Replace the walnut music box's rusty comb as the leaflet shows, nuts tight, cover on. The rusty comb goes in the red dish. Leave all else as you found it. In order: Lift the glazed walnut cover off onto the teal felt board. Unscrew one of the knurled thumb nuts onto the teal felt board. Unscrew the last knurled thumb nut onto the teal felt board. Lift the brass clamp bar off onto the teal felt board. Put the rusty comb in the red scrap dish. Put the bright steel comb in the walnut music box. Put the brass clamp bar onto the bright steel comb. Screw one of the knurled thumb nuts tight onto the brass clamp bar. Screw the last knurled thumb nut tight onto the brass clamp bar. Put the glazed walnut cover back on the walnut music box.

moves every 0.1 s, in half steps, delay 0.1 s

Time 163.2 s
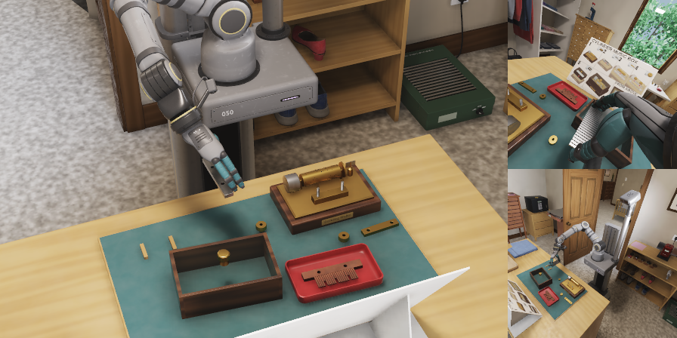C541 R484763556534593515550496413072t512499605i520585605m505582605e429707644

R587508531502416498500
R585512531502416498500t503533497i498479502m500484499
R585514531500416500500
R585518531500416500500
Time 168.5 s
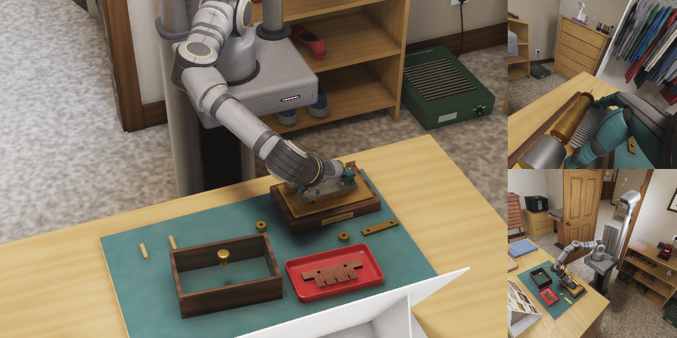C541 R529790575491592538594496534081t513489603i520588605m505591605e464737608

Ri501509496
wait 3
Rm500498500
Ri501510495
hold
Ri501511495
hold
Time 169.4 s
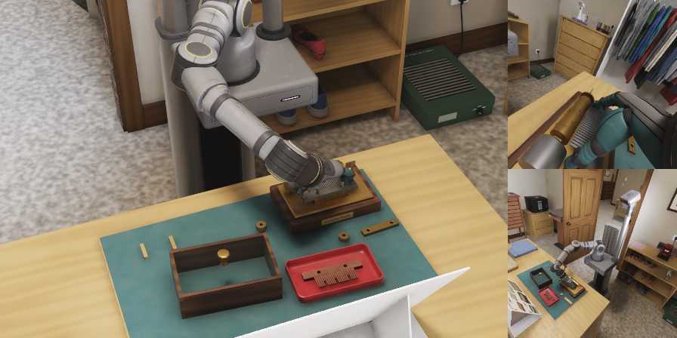C541 R529790575491592538594496534081t513489603i520588605m506589605e464737608

hold
Ri501511495
hold
Ri501511495m499500501
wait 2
Ri501512495
hold
Rm498499500
hold
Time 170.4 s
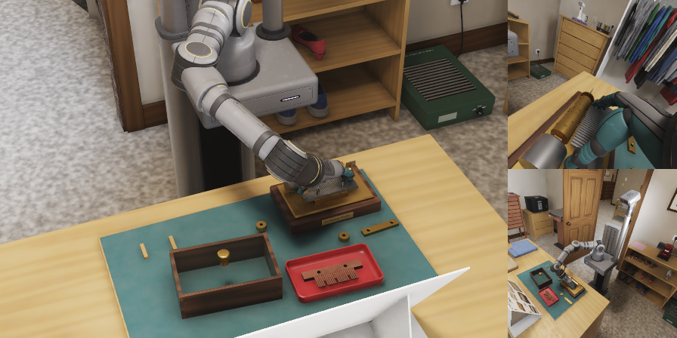C541 R529790575491592538594496534081t513489603i520589604m505590606e464737608

Rm499498499
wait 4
Ri501510495
Ri501509496m500500501
Ri501507496
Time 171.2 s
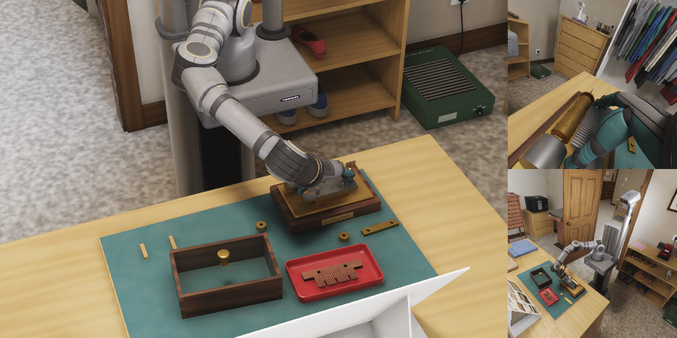C541 R529790575491592538594496534081t513489603i520589603m505589605e464737608

Ri501505498
Ri500503499
Ri500500501
Ri500498501m499500500
Ri500498501
hold
R500500500i500498501m500501500
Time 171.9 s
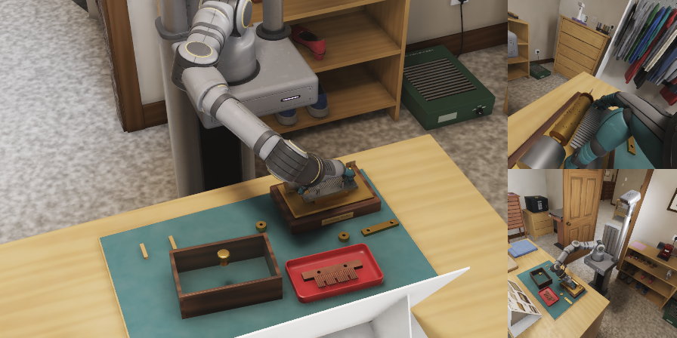C541 R529790575491592538594495534081t513489603i520587605m505589606e464737608

Ri500497501
Ri500496501
Ri499495501m500501499
Ri499495501
R500502498i499495501
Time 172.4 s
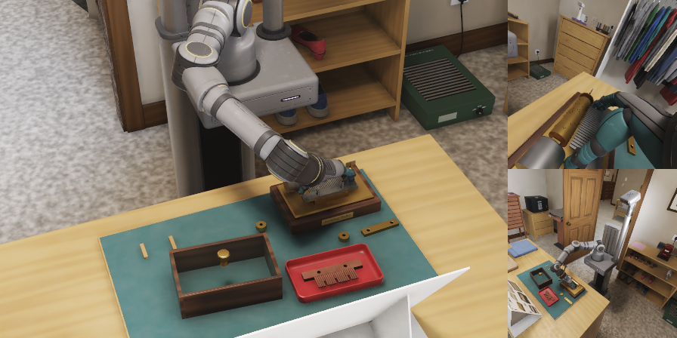C541 R529790575491592538594495534081t513489603i520585605m505590605e464737608

Ri500494501
hold
Ri499493501
Ri499492502
Ri499491502
Ri499491502
R496500499
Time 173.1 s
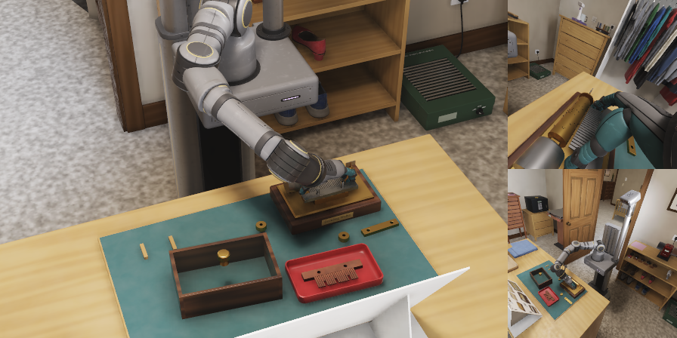C541 R530790575491592538594495534081t513489603i520583606m506590605e464737608

hold
Rm500501500
Rm500501501
R498488498
R502472500t500507501i500493502m500497500
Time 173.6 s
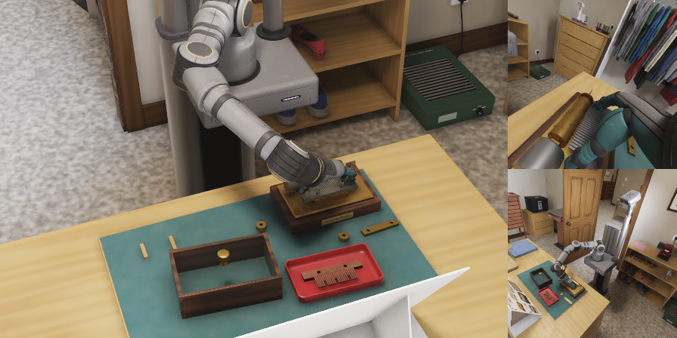C541 R530790575491592538594495534081t513489603i519583606m506590605e464737608

R510444497498504500500t500513502i500499501m500491500
R519420493498510500500t500517501i501502499m500487499
R532412486494526499500t500502500i501506498m500488500
R539418477490542499500t500496500i500505498m500488500
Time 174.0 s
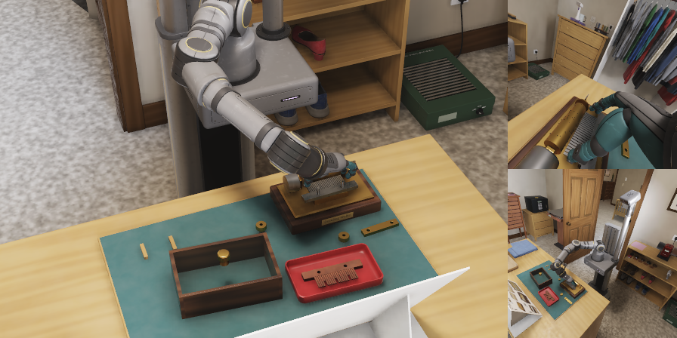C541 R531783575491592537595496532070t513500605i520582607m506583605e464734608

R545428470486556498500m500488500
R546440466484562498500m500488500
R550450463484566500500t500501500
R551460459484568502500t500513501i500499500m500498499e490448519
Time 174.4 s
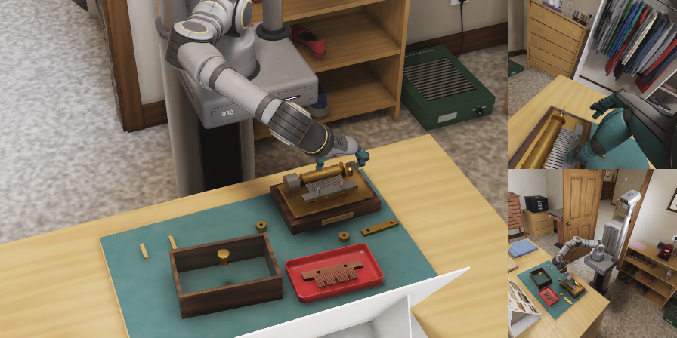C541 R538771571500595532600497508067t513496605i519583606m506568605e461725611

R555474457482568504500t500501500i501503499m500499500
R557490454482568504500t500504500i501498499m500496500
R555510459483566506500t500506499i501495498
R551530461485566508500t500509499
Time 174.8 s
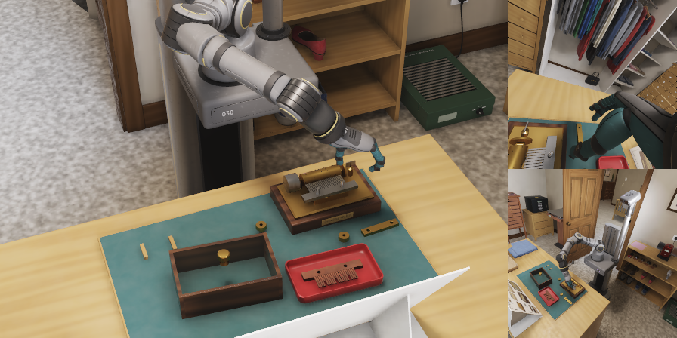C541 R546767564508597522596499472059t513501605i520582607m506564605e462717613

R543548470485566510500t500510499i500492499
R535562475485568510500t500511500i500490500
R526570483485568512500t500505500i500487500
R519574488485566512500t500504500i500489500
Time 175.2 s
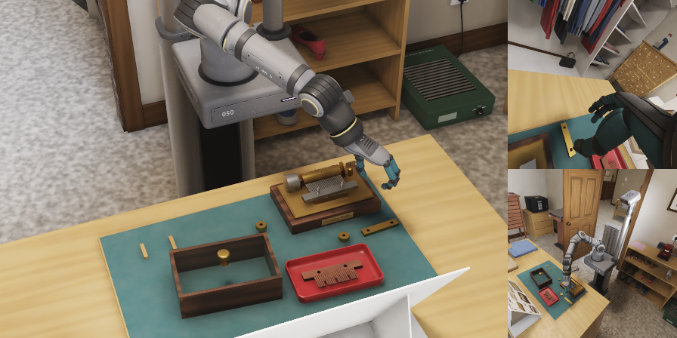C541 R554775558508599511577501437039t513514604i520570605m506561605e474706618

R513576490488566514500t500503500i500495500
R509576491488564514500t500505500m500497500e635474545
R505570491489554511500t501517497i499493499m499492498
R503564494491538509500t499500500i500499500m499500500
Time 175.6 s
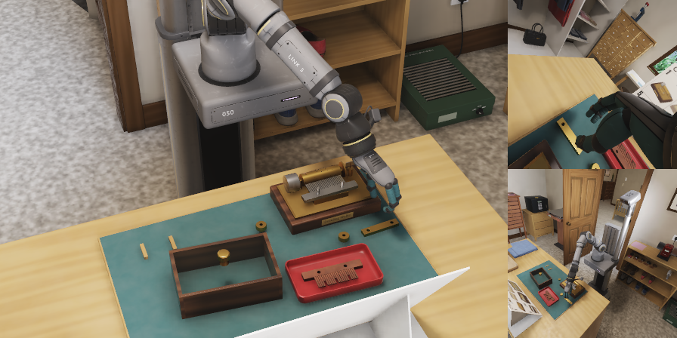C541 R557788557503600504551502414030t513518604i520562605m506559605e493701624

R501546496t500497500m500503500
R500528498
R500512498498504502500
hold
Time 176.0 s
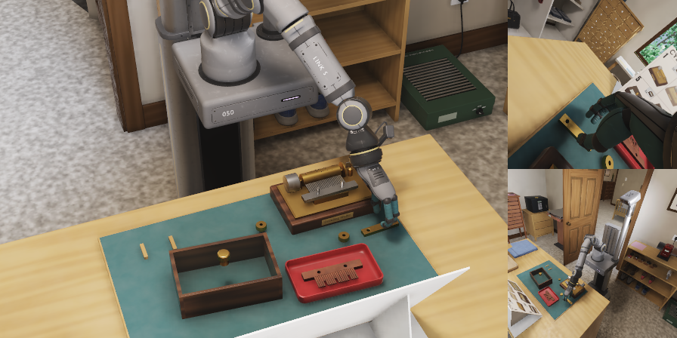C541 R557794556501600501540500408029t513519604i520560605m505560605e499702625

R498502500
hold
hold
R498514500500502500500
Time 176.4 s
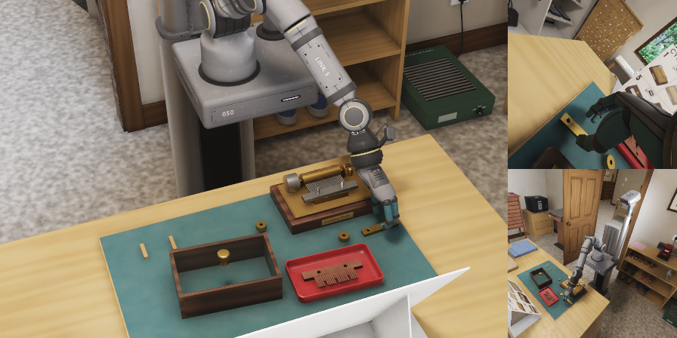C541 R557795556500600500539500408030t513518604i520561605m505561605e500702625

R498530500
R500536500
R500532498
R500520498
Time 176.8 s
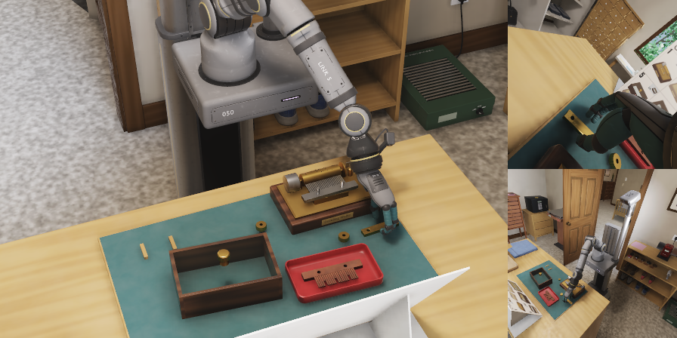C541 R557800556500600500539500408031t513518604i520561605m505561605e503704625

R498512500
hold
Rt500502500i500497500m500498500
Rt500504500i500495500m500496500
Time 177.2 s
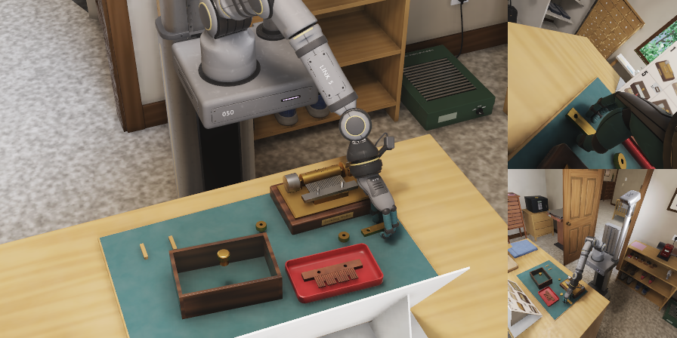C541 R557801556500600500539500408031t513518604i520561605m505561605e504705625

hold
Rt500504501i500494500m500496501
Rt500503501i500494500m500496501
Rt500504500i500494499m500496500
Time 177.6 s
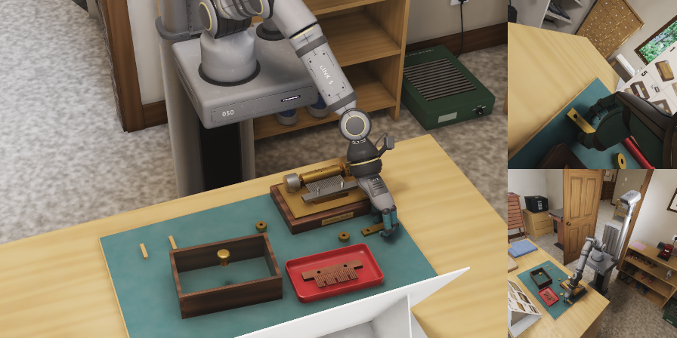C541 R557801556500600500538500408023t513522605i520558606m505556605e504705625

Rt500505500i499493500m500494500
Rt500506500i500494500m500494500
Ri500495500m500495500
Rt500507499i500493499m500499499
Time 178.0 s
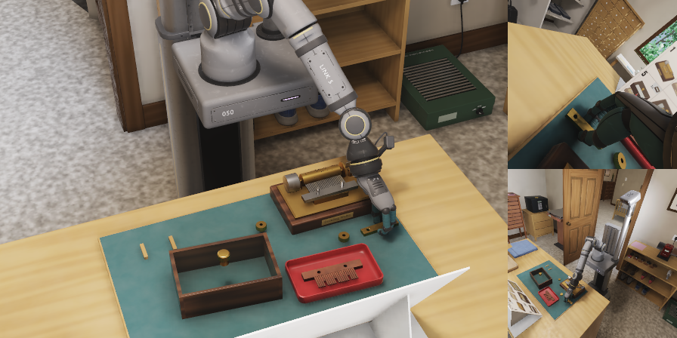C541 R557801556500600500539500408014t513524606i520550606m505550606e504705625

Rt500506498i499497499m500498499
Rt501510497i499496499m500496498
Rt501513496i499495498m500494498
Ri499495498
hold
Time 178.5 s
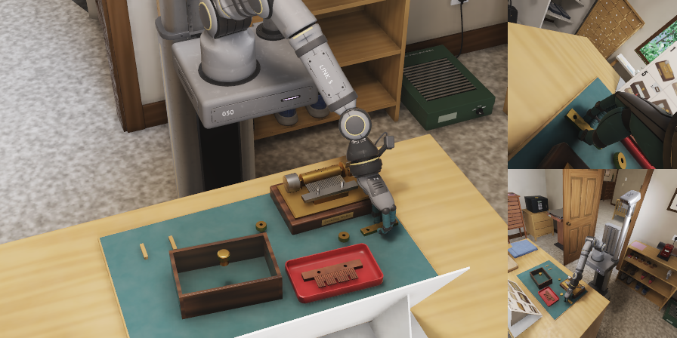C541 R557801556500600501539500408012t513525605i520549605m506549605e504705625

hold
R499490496
R499476496
R498452498
R496428501
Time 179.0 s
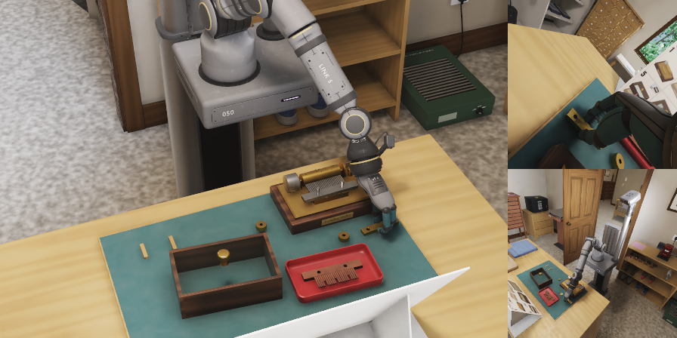C541 R557799556500600500538500408012t513525605i520549605m506550606e503705625

R492400503
R489376505500502500500
R481358510
R472350516500504500500
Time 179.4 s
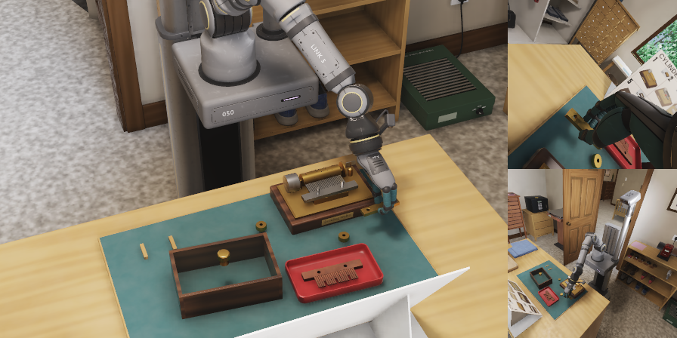C541 R556784556500600500538500407011t513525605i520549606m506550606e497698627

R459350523
R442360532
R419394545502502500500
R402440555502504500500
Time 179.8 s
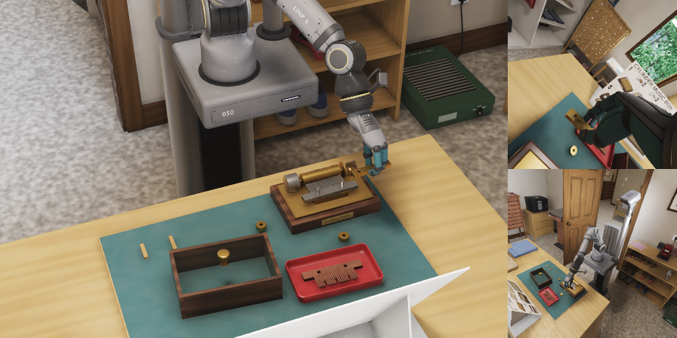C541 R549762560501600500536499407011t513525605i520549606m506550606e489688636

R402508553
R415568545500504502500
R440608532
R460618519
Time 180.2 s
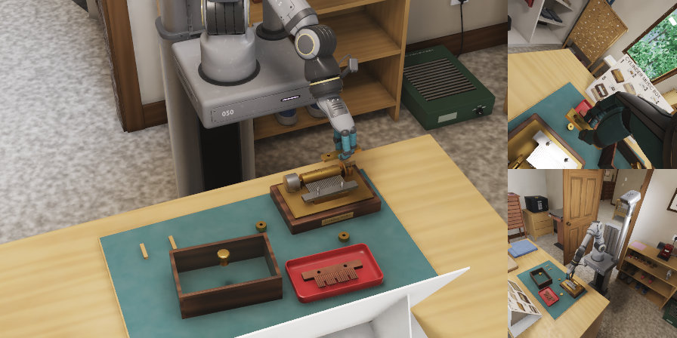C541 R535763568500600500535499406011t513525605i520549606m506550606e482681648

R479606513502502500500e522516467
R489584507
R497554504
R498528502
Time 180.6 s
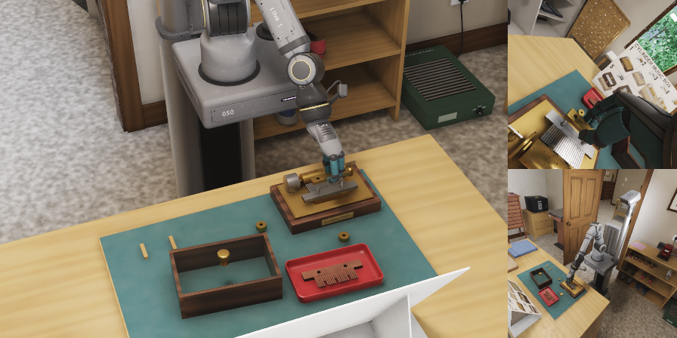C541 R532779570500600500534500406011t513525605i520549606m506550606e485683644

hold
hold
hold
hold
R500500498500500502500
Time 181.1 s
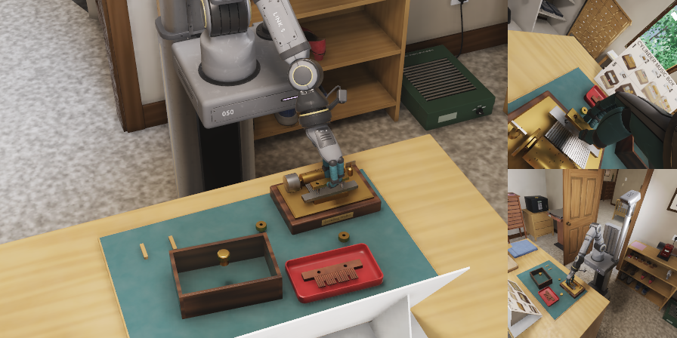C541 R532781570500600500534500406011t513525605i520549606m506550606e486683643

R502502498501502504500
R502506498
R502508500
R500510500500500502500
